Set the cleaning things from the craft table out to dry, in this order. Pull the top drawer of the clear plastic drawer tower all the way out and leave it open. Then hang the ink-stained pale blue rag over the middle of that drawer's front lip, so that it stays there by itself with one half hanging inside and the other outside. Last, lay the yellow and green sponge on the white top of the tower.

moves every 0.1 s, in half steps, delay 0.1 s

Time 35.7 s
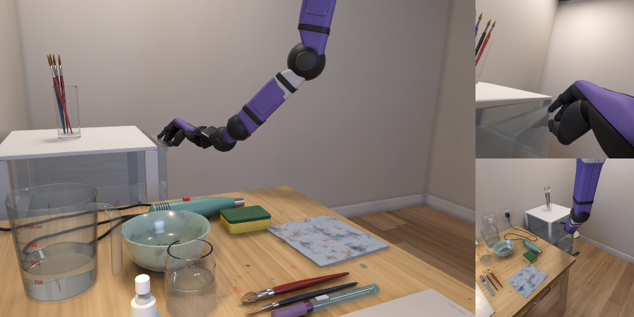C514 R446560552420556523471431566004t510536620i522562623m504549617r488553620l472588605e554498499

R589504536
R584504532
R579504529
R573504527
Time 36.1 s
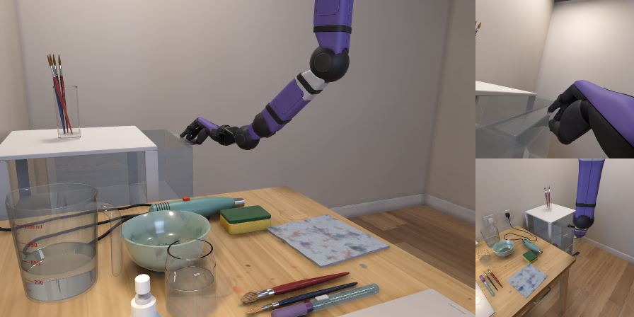C514 R463560560420555523471431566003t509537620i523561623m505548617r488550620l472588605e563498493

R570504526498500499500
R570504526t513540473
R570504526
R571504526
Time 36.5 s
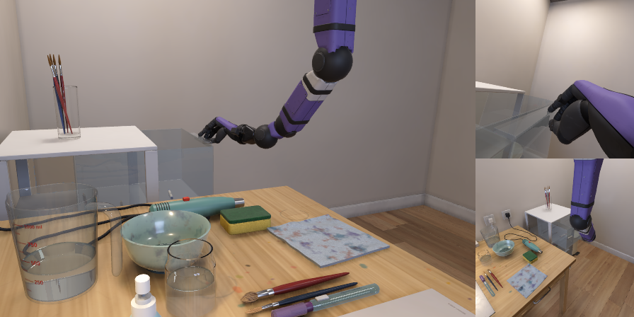C514 R478560566420555523472431567003t509537620i523561623m505548617r488550620l472588605e560498491

R575504529
R577504530
R571502526
R562502523
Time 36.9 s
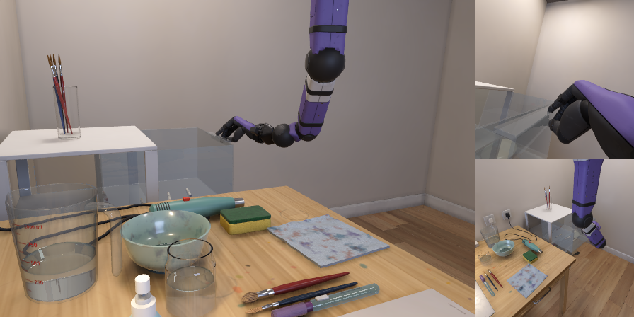C514 R493560573420555524472431566002t509537620i523561623m505548617r488550620l472588605e558498499

R549502517t514540472
R541502515
R536502511
R531502509
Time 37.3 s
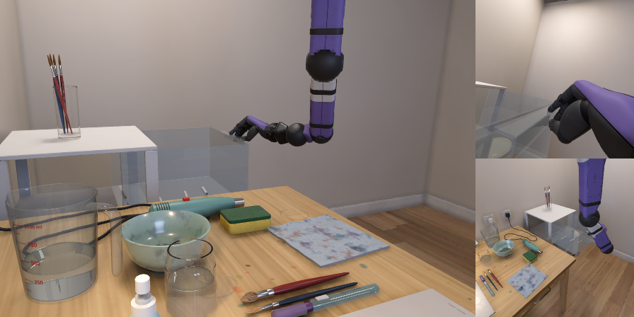C514 R503560577420555524472431566003t509537620i523561623m505548617r488550620l472588605e561497507

R518502503
hold
hold
hold
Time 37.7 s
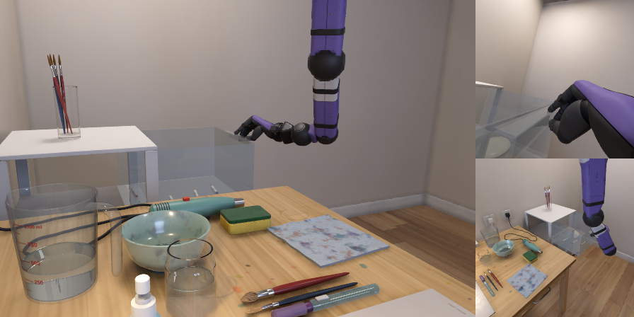C514 R505560578420555524472431566002t509537620i523561623m505548617r488550620l472588605e562497508

Rt515540471
hold
hold
hold
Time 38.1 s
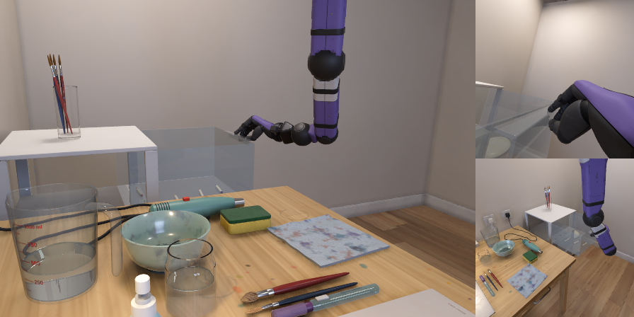C514 R505560578420555524472431566003t509537620i523561623m505548617r488550620l472588605e562497508

hold
hold
hold
Rt514536477i496473489
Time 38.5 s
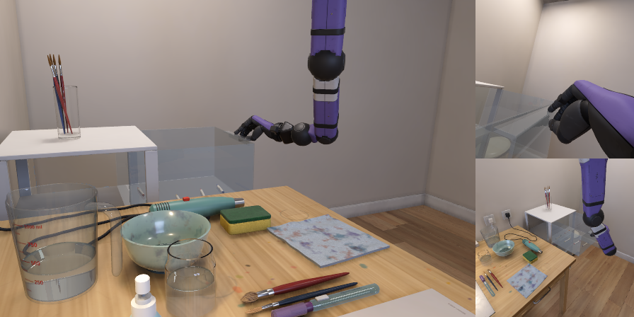C514 R505560578420555524471431566003t510537620i523561623m505548617r488550620l472588605e562497508

Rt512526485i497481494m500496496r500498499
Rt507505499i496506501m500491488r502490492l501489502
Rt502472504i494531499m500489478r503483477l504469498
Rt504455502i495536497m500490477r503484466l508452481
Rt501462502i496528497m501495483r502492470l508459467
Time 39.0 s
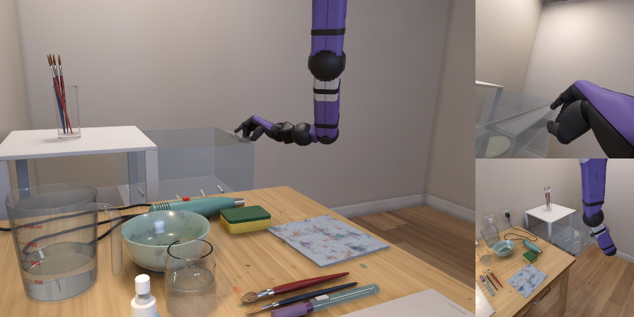C514 R506560578420556523471431566032t512515625i518587623m505538597r491533598l476555602e562497508

Rt503475498i497516496l505478471
Rt503490498m501500496l502494486
Rt502494498m500500496l502498496
R508498500r499500498l502499498
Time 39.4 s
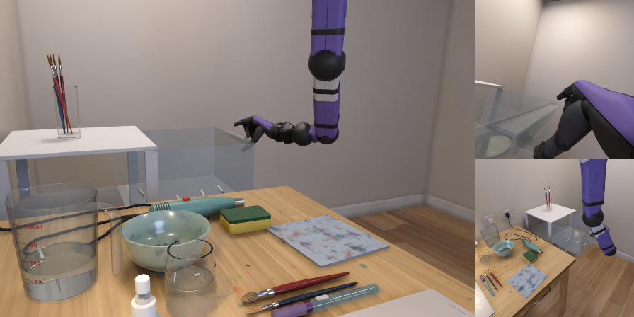C514 R506560577420556523471431567064t515491622i515603619m506537588r492531580l481533575e562497508

R530494499503500497500
R540488500507500492500l501500498
R523480499509500484500r500500499
R505472497513498479500r500500499l501500498
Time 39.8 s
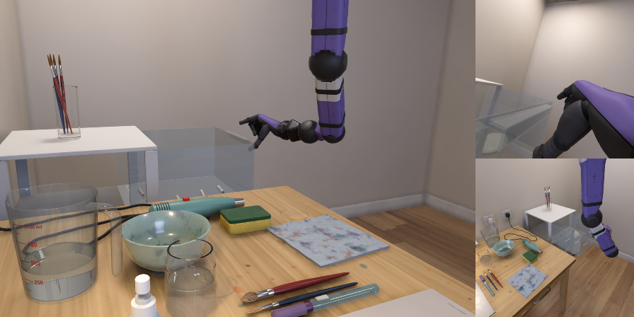C514 R512558578424560526466430563065t515490622i515603619m506537587r491531579l481532573e561498502

R497466495515498478500
R498462499517500472500
R493458496520500469500
R491456495520500469500
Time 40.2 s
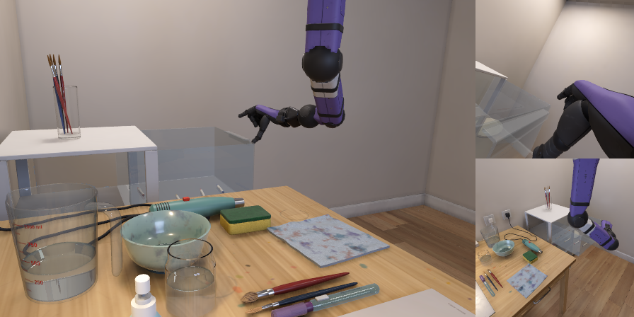C514 R512551577436570532453431556065t515490622i515603619m506537587r491531578l481532571e555498491

R492456498522498469500
R490456493522496469500
R487458488520496469500
R481460481520492470500
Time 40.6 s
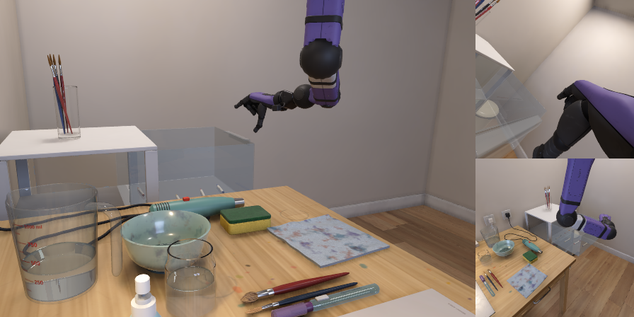C514 R510541576455578543434438542065t515490622i515603619m506537587r491531578l481532571e552495475

R473462471519486472500
R464466460516480474500
R453476443513474479500
R443486434506468487500
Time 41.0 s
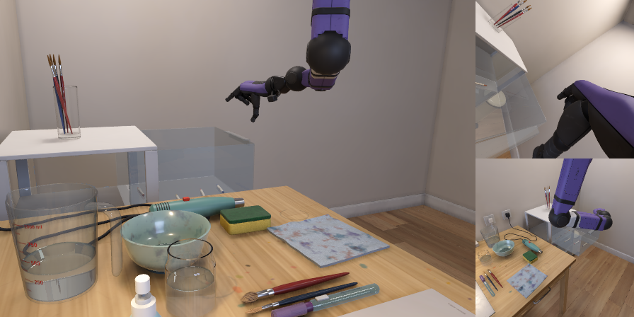C514 R502534567464580547418448524065t515490622i515603619m506537587r491531578l481532571e555493466

R439494427500464492500
R438496424498462493500
R436498422497462495500
R438498422497462495500
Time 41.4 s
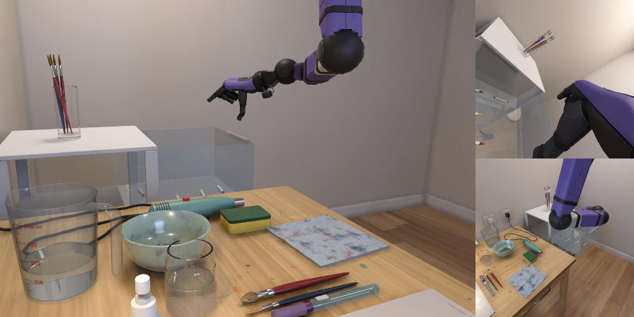C514 R488533550457583536411454501065t515490622i515603619m506537587r491531578l481532571e562493466

R443498420497462495500
R448500417497462495500
R456500413495462494500
R464502407495462494500
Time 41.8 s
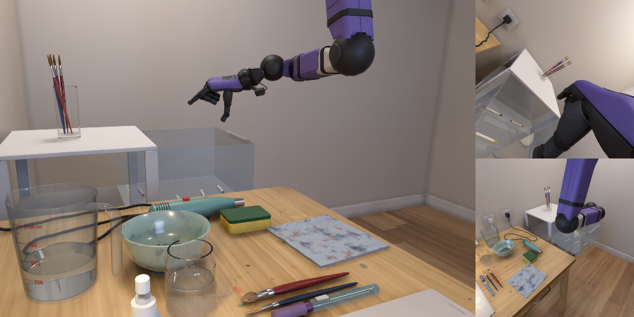C514 R477533531453585522413458477065t515490622i515603619m506537587r491531578l481532571e569494471

R473502404497462495500t500509500i500493502
R486504397497462497500t500514500i500489503
R495506396495464496500t500513500
R506508393495464494500t500512500i500492502
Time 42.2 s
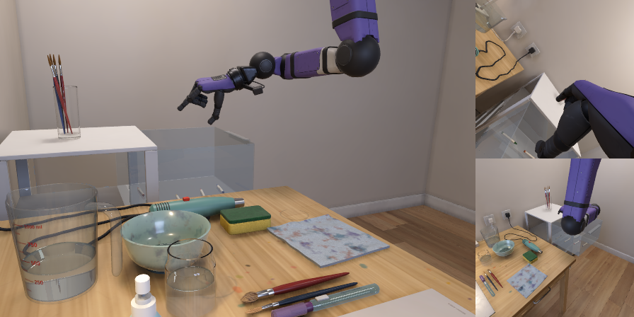C514 R473534508452588507421460454048t515502622i515593621m506537587r491531578l481532571e574494475

R513506395497466497500t500511500i500491501
R522508396497468497500t500509500i500490501
R528510396495468496500t500507500i500491501
R533512399495468496500i500491500
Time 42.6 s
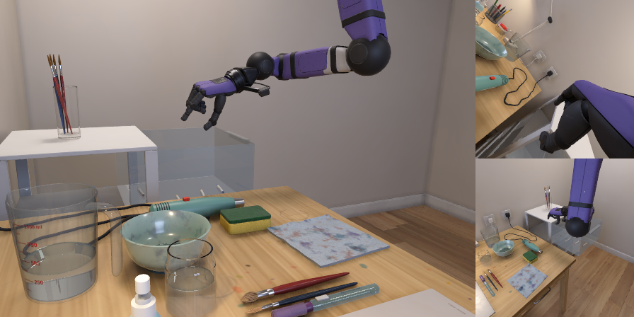C514 R478536485455589493433461437031t515513622i516583623m506537587r491531578l481532571e580493476

R539516401497468497500t500504500
R548520406497468495500t499505500
R556524413497468495500t500501500
R561528418497470495500t501506499i501487499m500499499r500499498l501500498
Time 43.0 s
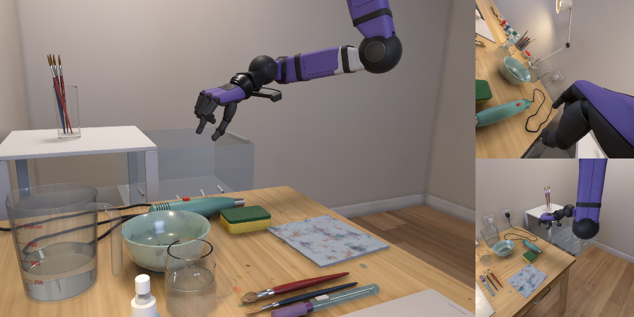C514 R488540464461590482449462423023t515518622i516576623m506537587r491531578l481532571e588491480

R570532423495470494500t500498500i499498500m501500500r500500499l501500500
R574534431497470495500t500501500
R576538436500470494500t500510498i500493499m500500499r500500499l501500500
R582540439500470494500t502528491i503473493m500498496r500499496l502499497
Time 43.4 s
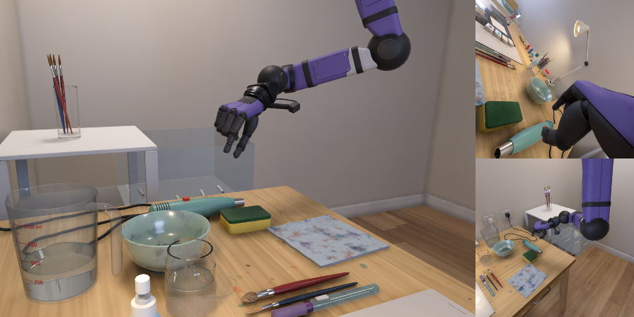C514 R502547450469591474463463415020t515519622i515572623m507536587r491531578l481532571e593490484

R577538446503468499500t500503500i500499500m499500500r499500500l501500500
R570538457508466502500t499491503i499513502r500500501
R561536466511464505500m500501503
R554532475512464508500
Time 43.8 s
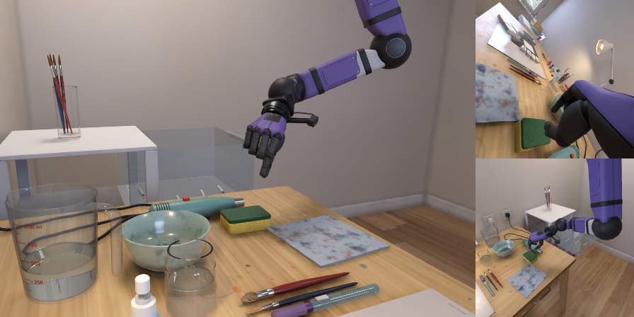C514 R520557438477593471489468406014t515524622i515571623m506536586r491531578l482532570e598489496

R550530482514466510500
R546530487515468511500
R543530488515468511500
R540528492515468511500
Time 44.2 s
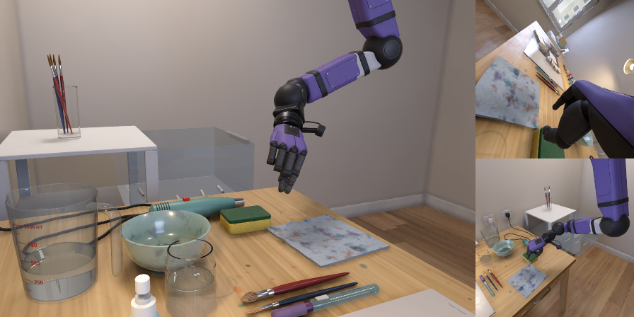C514 R531563435476594476515479403018t514522622i515573623m506536587r491531578l482532570e596489506

R538526491517468512500
R538526491517468512500
R538526493515468513500
R538526493514470510500
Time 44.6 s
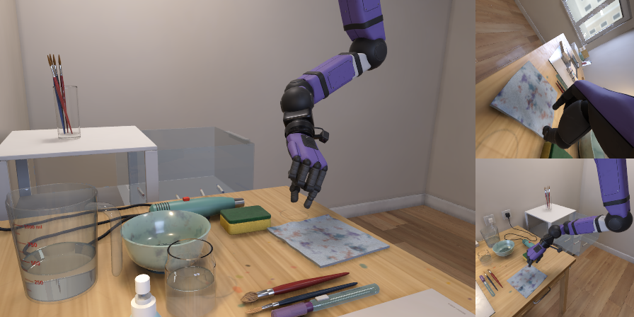C514 R539569433472594481540493408018t514522622i515573623m506536587r491531578l482532570e589490517

R531520495512476508500
R514510496
R504502499
R500500500500500500500
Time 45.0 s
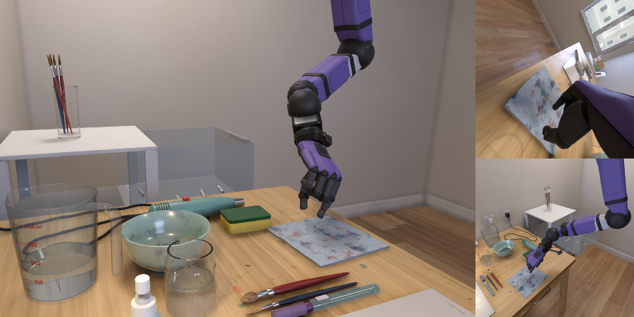C514 R543572432470594483550500413018t514522622i515573623m506536587r491531578l482532570e585491521

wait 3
R497504501
R496508501
R496510501
R496510501
R496508501
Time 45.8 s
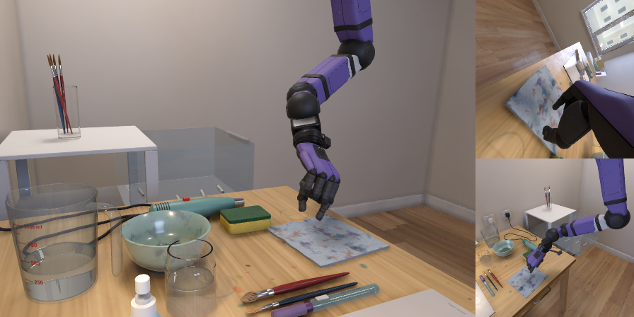C514 R542574433470594483550500413018t514522622i515573623m506536587r491531578l482532570e585491520

R496508501
R497510501500502500500
R497510501
R497510503
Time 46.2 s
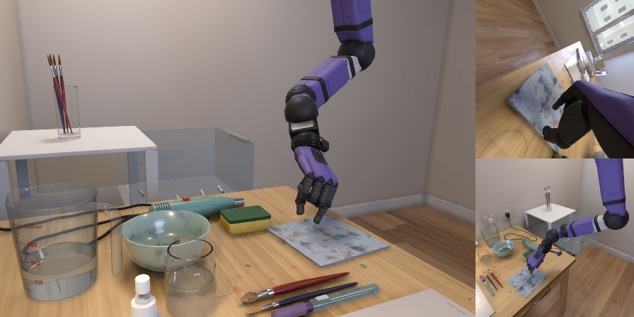C514 R541576433470594483549500413018t514522622i515573623m506536587r491531578l482532570e584491519

R495508503
R497508501
R497508501
R497510501
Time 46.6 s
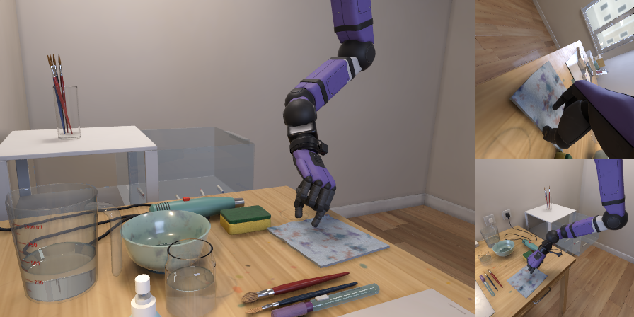C514 R541578433470594483549500413018t514522622i515573623m506536587r491531578l482532570e584492518

R498510499
R501508498
R500508500
R500510500
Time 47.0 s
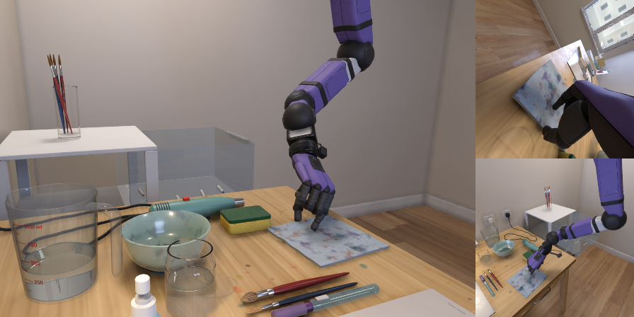C514 R540580433470594483549500413018t514522622i515573623m506536587r491531578l482532570e583492517

R500510500
R500500500t501500500
hold
hold
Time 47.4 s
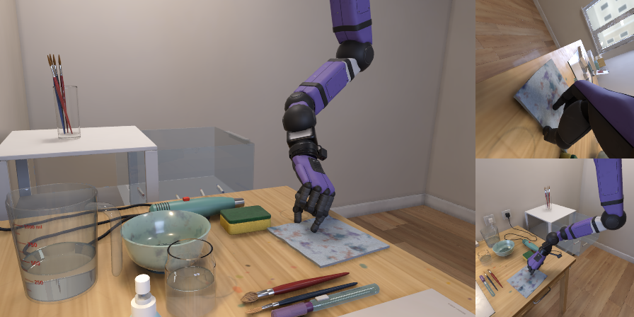C514 R540580433470594483549500413018t514522622i515573623m506536587r491531578l482532570e583492517

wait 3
R501502503
R501504503t501505500i500497500
Ri500496500
Rt500505500i500495500
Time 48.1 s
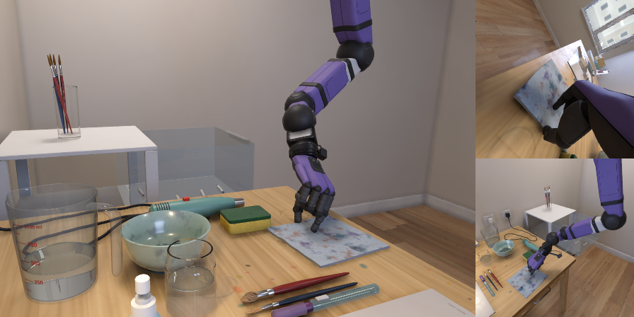C514 R540580433470594483549500413016t514523622i515573623m506536587r491531578l482532570e583492517

Rt500505500i500494500
Ri501493500
Rt501504500i501493499
Rt501504500i501494499
